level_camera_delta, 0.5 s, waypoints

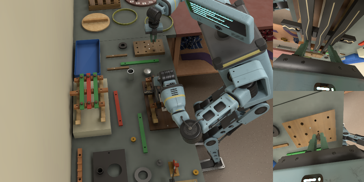R 89 1393 1580, 0 100 0, 99 0 11, 13. L 123 1358 1167, -6 86 51, -99 0 -12, 66. Base. Camera 1459, -1 77 64, 100 2 0

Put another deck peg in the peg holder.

R498513499500500500487 L500515500498500499501
